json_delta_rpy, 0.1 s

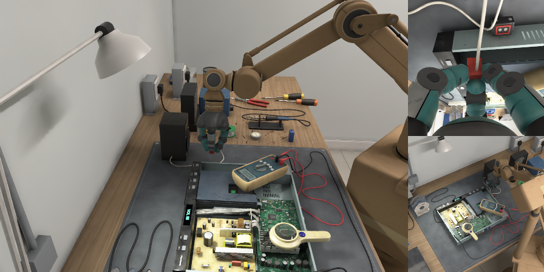R 501 470 891, -23 25 -94, -96 -19 18, 5, tips 0 -19 119, 14 8 121, -3 2 114. Camera -170 1083 1471, 65 -56 -51, -65 -76 0

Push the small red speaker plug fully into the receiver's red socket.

{"arm": {"position": {"x": -2.8, "y": -9.9, "z": -2.4}, "rotation": {"roll": 0.1, "pitch": -0.1, "yaw": 1.2}, "grip": 0.00, "index": {"index_x": -0.1, "index_y": -1.0, "index_z": -0.4}}}
